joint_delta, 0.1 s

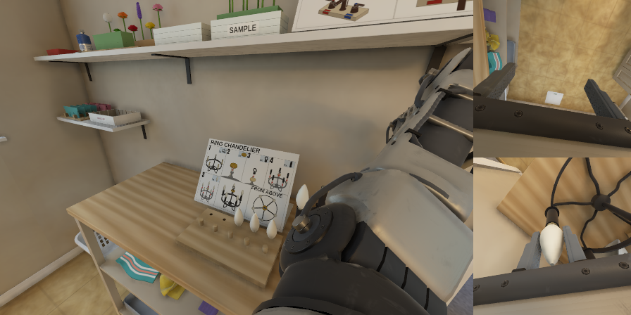R joints 38 131 -111 61 -24 64 116, -92 -727 1051, 0 0 -100, 50 86 0, 34. L joints 149 14 -119 76 -34 98 -130, 398 67 1328, 0 0 -100, 0 100 0, 110. Torso joints 478. Base. Head -62 24. Camera 83 -82 1386, 43 -81 -41, -88 -47 0

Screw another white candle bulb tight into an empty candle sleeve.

R450482474493584496728497 L500500500499500500500500 B500500500
